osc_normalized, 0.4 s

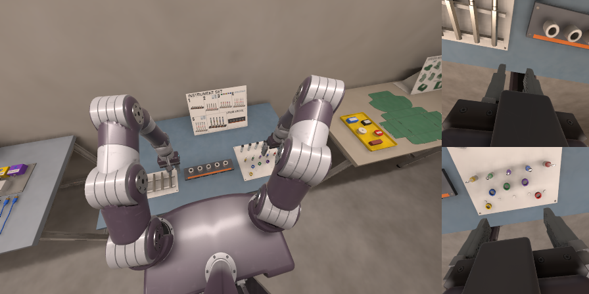R 358 -388 188, -1 0 -100, 1 -100 0, 94. L 373 151 160, -22 -1 -98, 1 -100 1, 34. Base. Camera 12 -17 886, 53 -12 -84, -23 -97 0

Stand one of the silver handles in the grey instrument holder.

[0.006, 0.006, -0.002, 0.000, 0.000, 0.000, -1.00, 0.131, 0.307, -0.333, -0.011, 0.189, 0.000, 0.28, 0.000, 0.000, 0.000]
